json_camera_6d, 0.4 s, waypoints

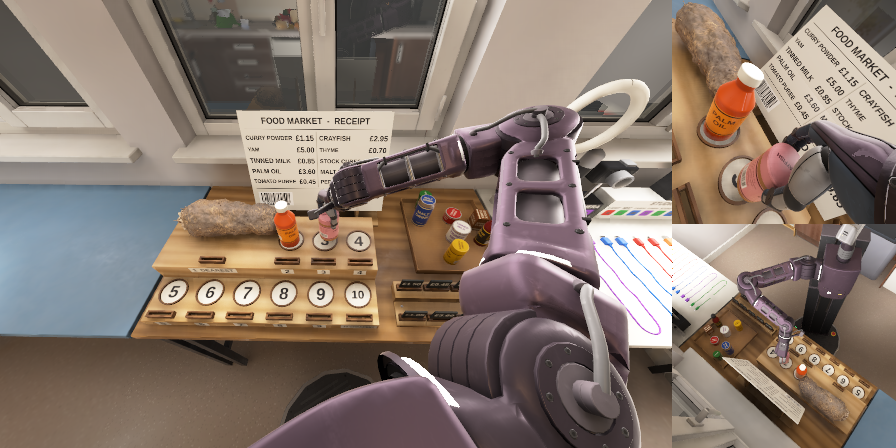R -19 -17 587, 1 64 77, -40 -70 59, 47, tips 12 10 104, 20 70 105, 5 70 105, -8 35 47, -18 35 43. Base. Head -28 51. Camera 638, 0 -63 -77
{"arm": {"position": [-0.019, -0.017, 0.587], "rotation": [-0.916, 0.313, -0.252, -0.402, -0.703, 0.587], "gripper": 0.047, "thumb": [0.012, 0.010, 0.104], "index": [0.020, 0.070, 0.105], "middle": [0.005, 0.070, 0.105], "ring": [-0.008, 0.035, 0.047], "little": [-0.018, 0.035, 0.043]}, "base": [0.000, 0.000, 0.000], "head": [-0.486, 0.882]}

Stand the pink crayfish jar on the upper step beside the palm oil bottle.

{"arm": {"position": [-0.033, -0.009, 0.599], "rotation": [-0.915, 0.313, -0.254, -0.404, -0.704, 0.584], "gripper": 0.032, "thumb": [0.014, 0.034, 0.100], "index": [0.019, 0.057, 0.103], "middle": [0.005, 0.057, 0.102], "ring": [-0.009, 0.035, 0.047], "little": [-0.018, 0.035, 0.043]}, "base": [0.000, 0.000, 0.000], "head": [-0.485, 0.882]}
